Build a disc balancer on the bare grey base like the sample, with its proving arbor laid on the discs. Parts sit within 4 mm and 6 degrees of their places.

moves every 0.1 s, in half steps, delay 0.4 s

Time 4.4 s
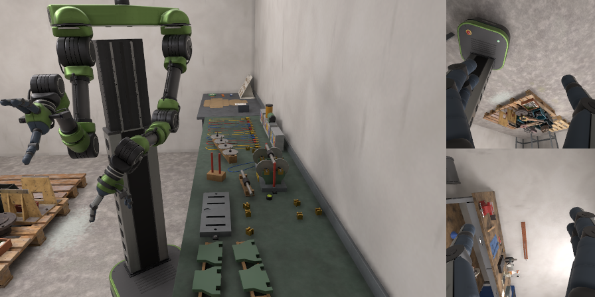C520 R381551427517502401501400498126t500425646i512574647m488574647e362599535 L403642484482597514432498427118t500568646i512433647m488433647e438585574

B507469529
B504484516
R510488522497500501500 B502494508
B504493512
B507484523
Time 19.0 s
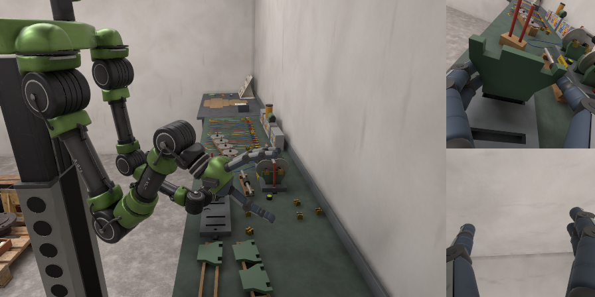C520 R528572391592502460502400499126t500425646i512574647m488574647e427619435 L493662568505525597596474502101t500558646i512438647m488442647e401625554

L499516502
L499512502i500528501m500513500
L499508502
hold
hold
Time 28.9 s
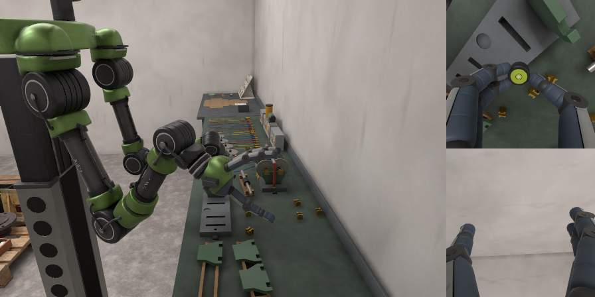C520 R528572391592502460502400499126t500425646i512574647m488574647e427619435 L499655548498600499573502568020t500518644i512479646m488483645e406625555

L496574500t500493498i500511497m500504499
L497568501
L497556501t500492498
L497536501t500492498i500510497
hold
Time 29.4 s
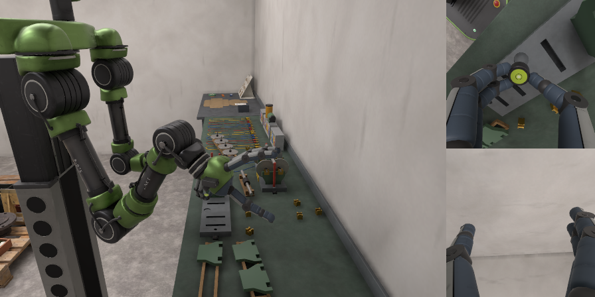C520 R528572391592502460502400499126t500425646i512574647m488574647e427619435 L483661541497600499570503572020t500519644i512479646m488483645e393625558

hold
L499500502
hold
hold
L501504498
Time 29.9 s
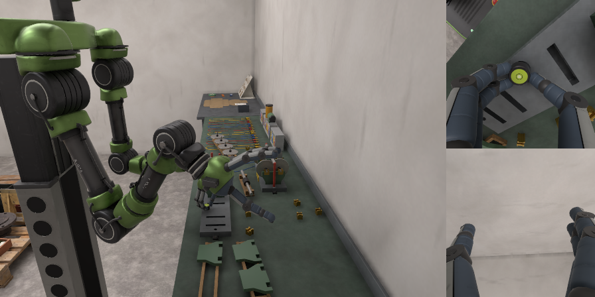C520 R528572391592502460502400499126t500425646i512574647m488574647e427619435 L483672541497600499570503572021t500519645i512479647m488483646e391625559

L502506497499500497500
L504510498
L501510498
L500510500
L497510501
Lt500490497i500511497m500504499
Lt500489496i500512496m500505499
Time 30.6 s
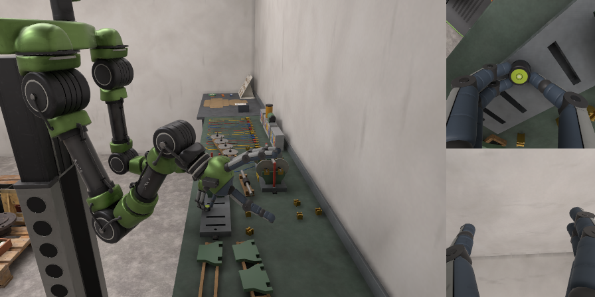C520 R528572391592502460502400499126t500425646i512574647m488574647e427619435 L483673541498600498570503572021t500519645i512479647m488483646e392625559

Lt500487495i500513495m500506498
hold
hold
L497506501
L497508501t500491497i500510497m500504499
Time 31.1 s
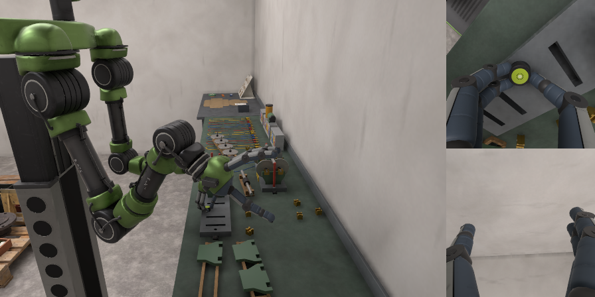C520 R528572391592502460502400499126t500425646i512574647m488574647e427619435 L484674541498600498570502572021t500519645i512480646m488484645e391625559

Lt500497499i500504499m500502500
Lt500501500i500499500m500499500
Lt500502500i500498500m500498500
Lt500504500i500497500m500497500
Lt500505501i500497500m500497500
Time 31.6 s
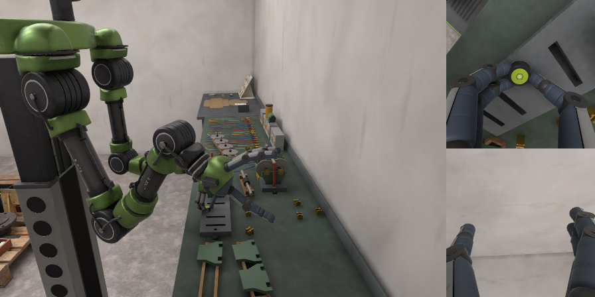C520 R528572391592502460502400499126t500425646i512574647m488574647e427619435 L484674541498600498570502572020t500519644i512479646m488484645e391625559

Lm500497500
Lt500506502
Li500498500
Lt500507502
L499506502t500508502i500498500
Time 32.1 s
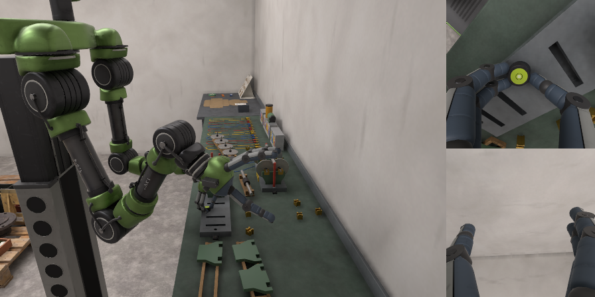C520 R528572391592502460502400499126t500425646i512574647m488574647e427619435 L484675541498600498570502572025t500520643i512476646m488480645e391625559

Li500499500
L499506502t500509502
Li500502500
Lt500509502
L498502503t500509503
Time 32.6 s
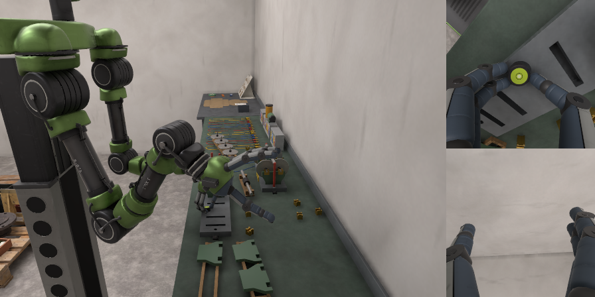C520 R528572391592502460502400499126t500425646i512574647m488574647e427619435 L484675541499600499570502572027t500521644i512474646m488479645e391625559

L498498503t500503503i500502501m500502501
Lt500499502i500503501
Lt500496501i500503501
Lt500494499i500505500m500504500
Lt500494499i500502500m500503500
Lt500496499i500503499m500502500
Lt500492497i500507497m500505498
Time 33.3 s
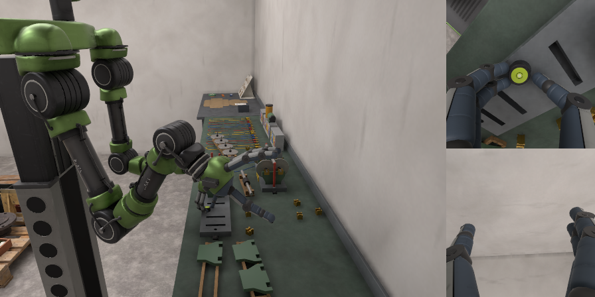C520 R528572391592502460502400499126t500425646i512574647m488574647e427619435 L484674541499600499570502572029t500525646i512476646m488479646e391625559

Lt500487495i500512496m500509497
L497498501
L497490501t500491498i500509498m500505499
L497484501t500492498
L498484499
